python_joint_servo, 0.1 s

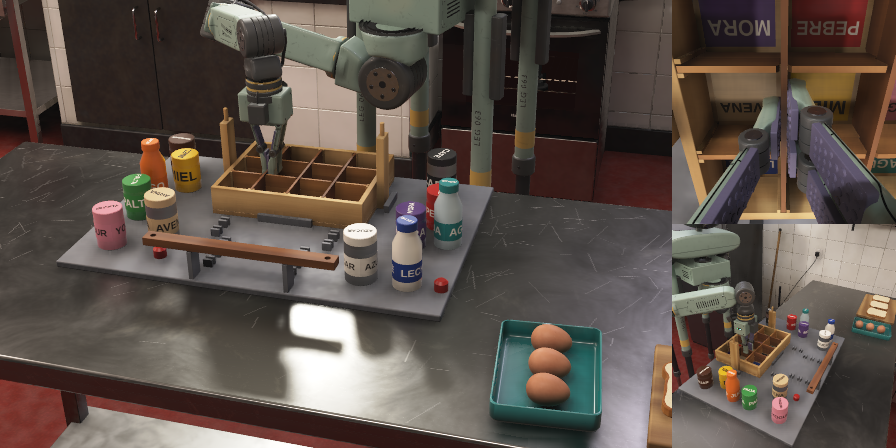R joints 82 101 -66 131 -65 99 -142, 540 -78 945, -1 1 -100, -25 97 1, 3. Torso joints 613. Base. Camera 1924 971 1738, -74 -49 -47, -54 84 -3
arm.servo_j([1.439, 1.766, -1.159, 2.287, -1.137, 1.736, -2.470])
arm.gripper.move(0.003)
torso.move(0.613)
base.move(0.000, 0.000, 0.000)

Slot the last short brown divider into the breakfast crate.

arm.servo_j([1.439, 1.765, -1.160, 2.288, -1.139, 1.735, -2.470])
arm.gripper.move(0.018)
